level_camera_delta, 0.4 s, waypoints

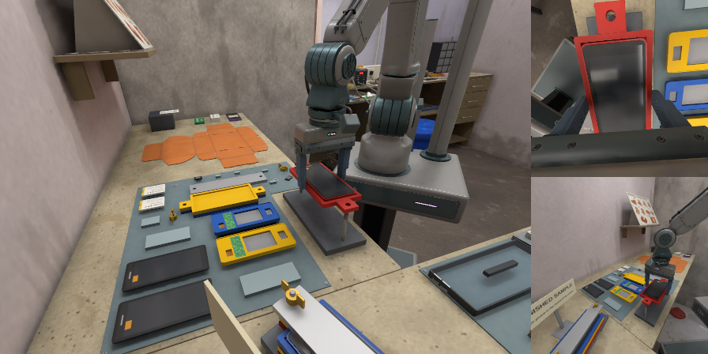R 111 267 485, 0 100 0, -95 0 -31, 84. Base. Camera 371, -2 47 88, 100 4 0

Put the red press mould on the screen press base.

R500520500500500500481 B500500500
